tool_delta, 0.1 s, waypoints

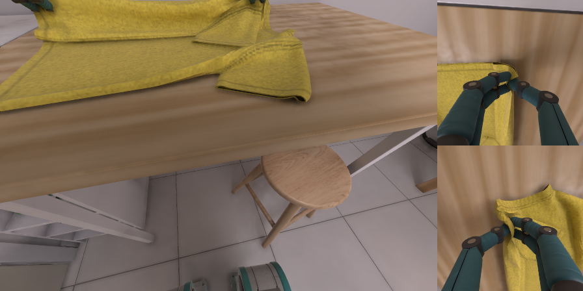R 82 45 445, 0 100 -1, 20 -1 -98, 0, tips 0 -6 143, 12 7 145, -12 8 145. L -320 45 362, 0 100 -1, -21 1 98, 0, tips 0 6 142, 12 -6 144, -12 -6 144. Base. Head -12 52. Camera 107, 0 79 62, 100 0 0

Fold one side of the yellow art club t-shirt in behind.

R500498502500500500500t500518490i500486493m500483492 L500502502500500501500t500484490i500513493m500514493 B500500500
